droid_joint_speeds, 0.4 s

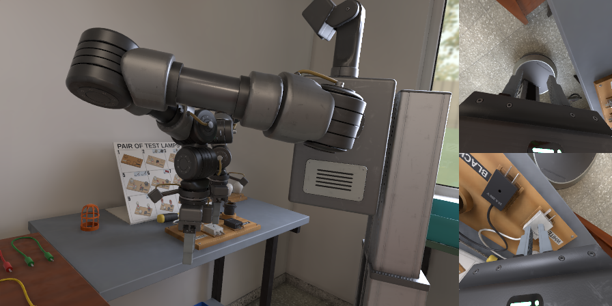R joints 94 11 -110 121 -71 -7 166, 388 -91 60, 0 0 -100, -54 84 0, 13. L joints 100 28 -118 143 -69 -13 41, 336 213 83, 0 0 -100, 35 -94 0, 50. Torso joints 746. Base. Camera 62 835 403, 30 -95 -12, -95 -31 9

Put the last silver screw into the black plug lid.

[0.13, 0.58, -0.07, 0.04, 0.02, 0.08, 0.12, 0.85, 0.00, 0.01, 0.00, -0.01, 0.00, 0.00, -0.01, 0.54, 0.001, 0.000, 0.000, 0.000]
